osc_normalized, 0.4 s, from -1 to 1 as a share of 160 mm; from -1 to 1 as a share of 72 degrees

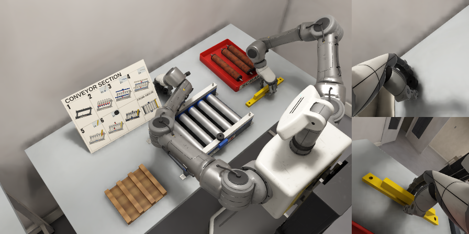R 468 -416 36, 0 0 -100, -100 -3 0, 37, tips 14 24 134, 25 77 136, 7 78 136, -11 78 131. L 813 -5 21, 0 0 -100, -100 -3 0, 47, tips 13 -19 134, 25 -82 135, 6 -82 135, -11 -83 131. Base. Camera -102 595 1303, 47 -34 -82, -62 -79 -3

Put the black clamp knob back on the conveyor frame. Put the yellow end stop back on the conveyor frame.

[0.001, 0.000, -0.004, 0.000, 0.000, 0.000, 0.40, 0.004, 0.027, 0.000, 0.000, -0.022, 0.000, 0.000, -0.022, 0.000, 0.000, -0.018, 0.001, -0.002, 0.000, -0.004, 0.000, 0.000, 0.000, 0.16, 0.004, -0.021, 0.000, -0.006, 0.019, 0.000, 0.000, 0.015, 0.000, 0.000, 0.022, 0.000, 0.000, 0.000, 0.000]
